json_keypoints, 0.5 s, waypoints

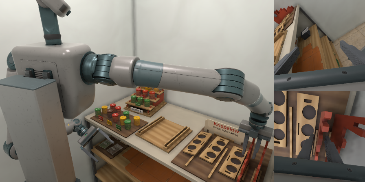R 335 -847 977, 0 0 -100, -34 -94 0, 34. L 209 -79 869, -15 -88 -44, -78 38 -50, 128. Base. Camera -537 -611 1629, 85 35 -38, 37 -93 -2
{"right": {"points": [335.6, -846.9, 1097.4, 344.4, -821.4, 977.5, 326.1, -871.9, 977.4]}, "left": {"points": [227.2, 26.8, 921.9, 151.6, -51.1, 831.9, 266.6, -107.6, 906.1]}, "base": [0.0, 0.0, 0.000]}

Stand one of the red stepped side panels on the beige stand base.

{"right": {"points": [335.4, -846.6, 1097.6, 338.8, -837.3, 977.6, 331.9, -856.1, 977.7]}, "left": {"points": [227.2, 26.7, 921.8, 151.6, -51.3, 831.8, 266.6, -107.8, 906.0]}, "base": [0.3, 0.5, 0.001]}
